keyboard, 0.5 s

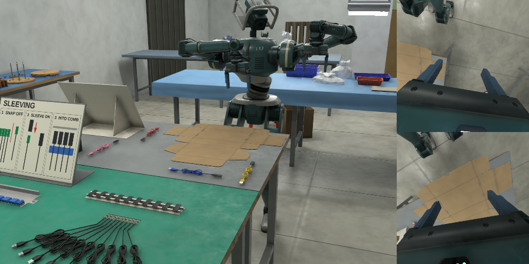R 197 401 2010, 5 99 -9, 82 -9 -56, 110. L 576 319 1987, 0 100 0, 93 0 -37, 91. Base. Camera 1436, -1 31 95, 100 2 0

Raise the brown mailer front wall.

R> a30 f70 w26 k11 e30 l9 L> x63
